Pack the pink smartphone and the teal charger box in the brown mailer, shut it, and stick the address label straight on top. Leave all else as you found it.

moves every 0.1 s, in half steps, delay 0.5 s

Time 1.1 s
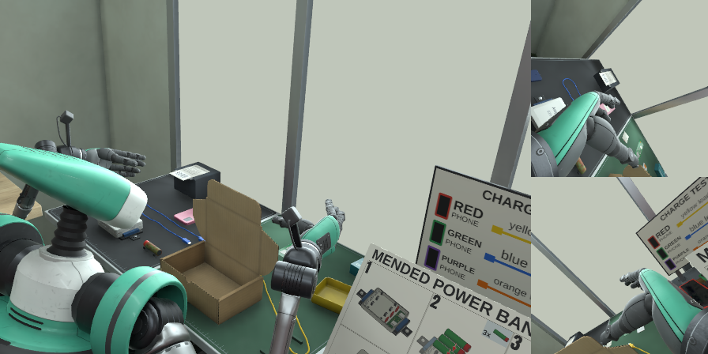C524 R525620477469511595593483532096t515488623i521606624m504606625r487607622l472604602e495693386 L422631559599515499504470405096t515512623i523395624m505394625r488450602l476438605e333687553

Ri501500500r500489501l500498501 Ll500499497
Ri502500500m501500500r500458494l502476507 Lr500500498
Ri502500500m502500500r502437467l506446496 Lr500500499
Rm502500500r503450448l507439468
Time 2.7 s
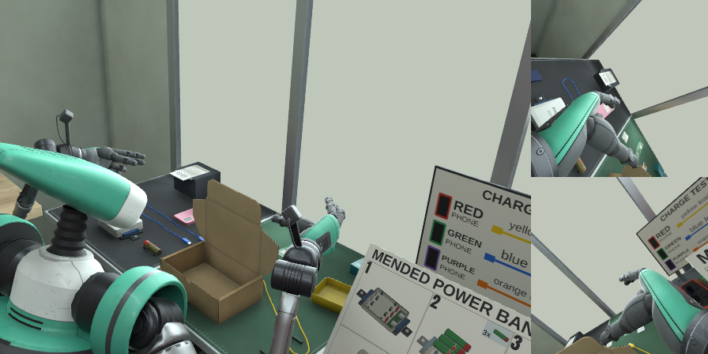C524 R525618477469511595593483532096t515488623i523606624m506606625r490540567l479538561e496693387 L422629559599515499503470405096t515512623i523394624m506394625r490460566l479461560e334686553

R500460500e496460499 L500460500e495462478
R500456500e498456499 L500458500e497460481
R500458500e500458500 L500460500e499462481
R501460502e498460501 L501462502e501464482
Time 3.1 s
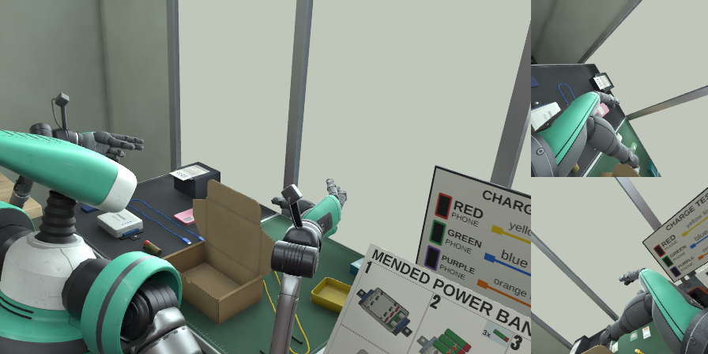C524 R524607475469510595593482532096t515488623i523606624m506606625r490540566l479539560e498685390 L422618558599515499503471404096t515512623i523394624m506394625r490460566l479461560e334676549

R501464502e496462499 L501464502e499466481
R501464502e496462499 L499464502e501464482
R499464502e498462501 L499464502e503466482
R501462502e499460504 L501464502e507466483
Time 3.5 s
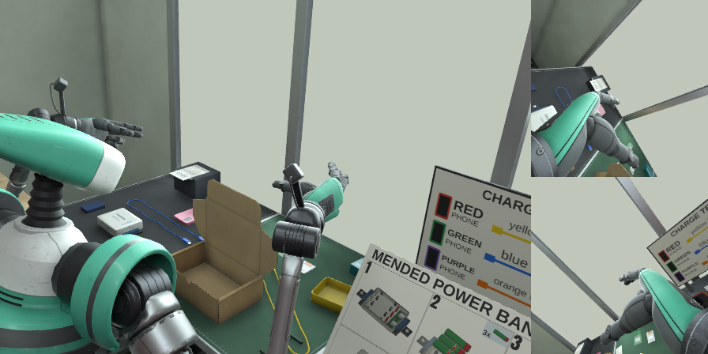C524 R524598476469510595593482532096t515488623i523606624m506606625r490540566l479539560e498676390 L422609558599515499503471404096t515512623i523394624m506394625r490460566l479461560e334668545

R501468502498500501500e497464505 L501470502498500501500e507470481
R501480502e490476506 L501482504e504480478
R501494502e492490506 L501494502e506496485
R501500502 L501502502
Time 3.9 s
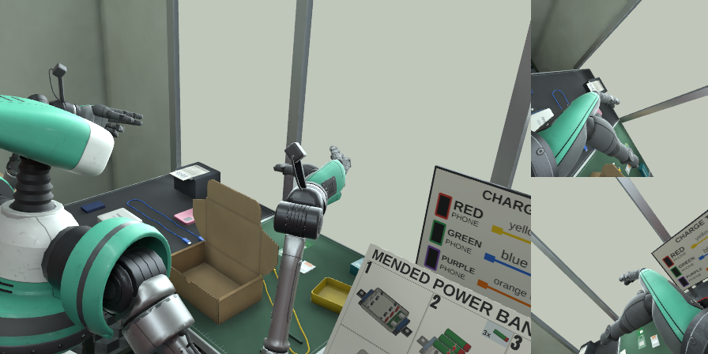C524 R524590476469510595593482532096t515488623i523606624m506606625r490540566l479539560e497667390 L422600559599515499503471404096t515512623i523394624m506394625r490460566l479461560e334660541

hold
hold
hold
B500500499
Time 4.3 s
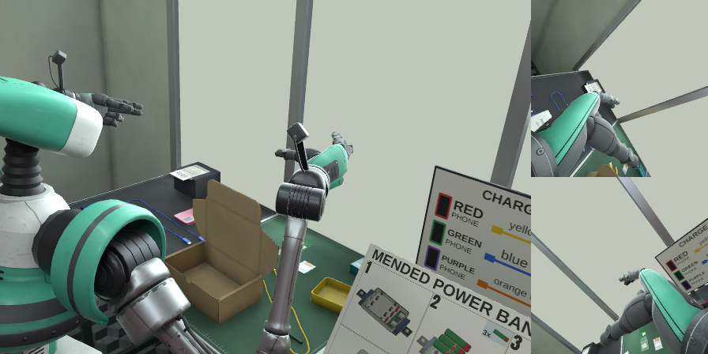C524 R525583477469511595593483532096t515488623i523606624m506606625r490540566l479539560e497660391 L422594559599515499503470405096t515512623i523394624m506394625r490460566l479461560e335654537

B502501491
B505504477
B508507461
B510509448
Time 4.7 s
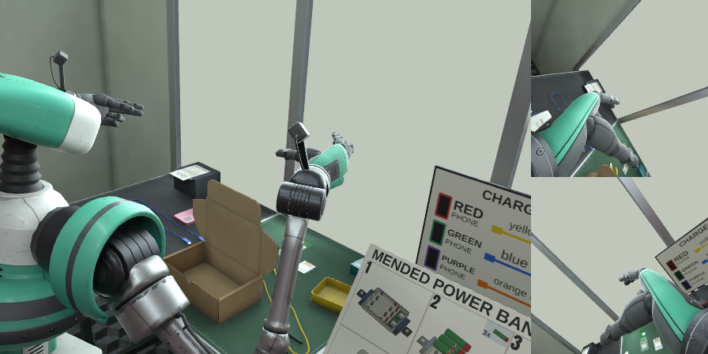C524 R525584477469511595593483532096t515488623i523606624m506606625r490540566l479539560e496660391 L423595560599515499503470405096t515512623i523394624m506394625r490460566l479461560e335655536

B513510438
B514511432
B514511430
B513510434
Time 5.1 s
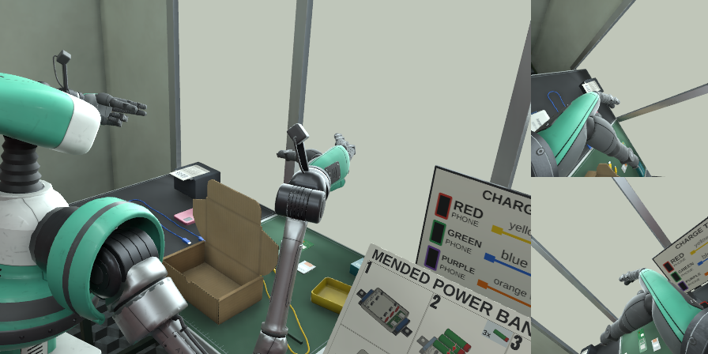C524 R526583472474511596595483528096t515488623i523606624m506606625r490540566l479539560e493660387 L428594559599515494499470404096t515512623i523394624m506394625r490460566l479461560e341655542

B512509442
B510508454
B507506469
B503502486
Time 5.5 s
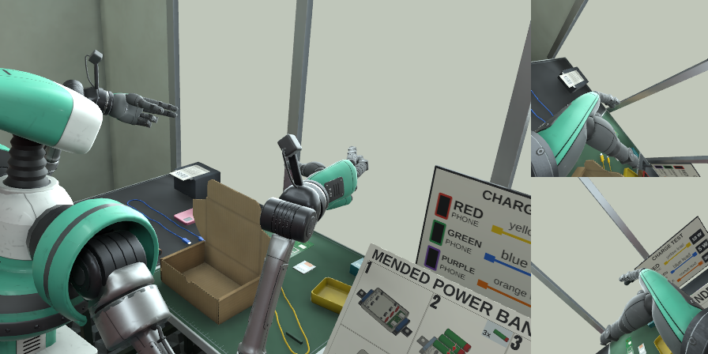C524 R529583454492511599598483510096t515488623i523606624m506606625r490540566l479539560e480660375 L449595558596515476481470406096t515512623i523394624m506394625r490460566l479461560e361655557

hold
hold
hold
hold
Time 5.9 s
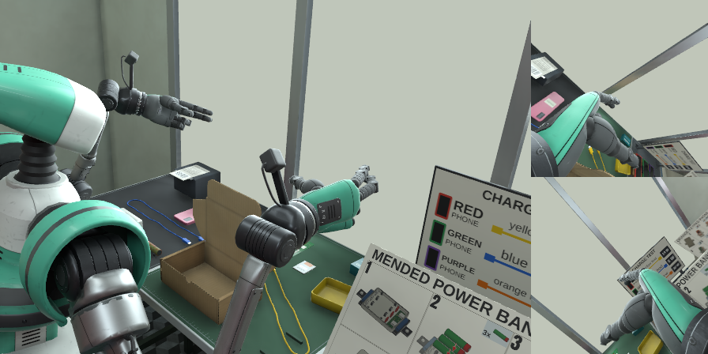C524 R530583438508511599598483494096t515488623i523606624m506606625r490540566l479539560e470660369 L466595553591515461467470411096t515512623i523394624m506394625r490460566l479461560e378655565

hold
hold
hold
hold
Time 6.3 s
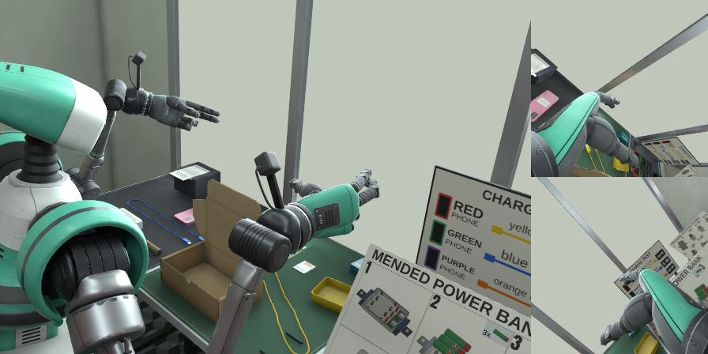C524 R529583436509511599598483493096t515488623i523606624m506606625r490540566l479539560e469660368 L468594552590515460465470411096t515512623i523394624m506394625r490460566l479461560e379655565

R499498504502498501500
R495492511508494502500
R488482522514488504500
R481474534521480508500
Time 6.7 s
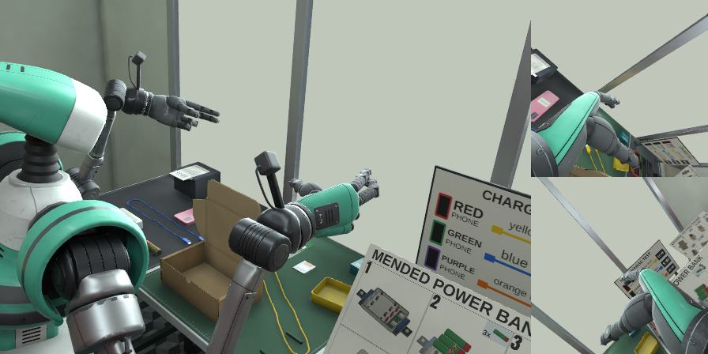C524 R529583436509511599598483493096t515488623i523606624m506606625r490540566l479539560e469660369 L468595552590515460466470411096t515512623i523394624m506394625r490460566l479461560e378655565

R476464545529472514500
R468454550539464518500
R463446552545458524500e522494512
R460440549550450532500e524490512
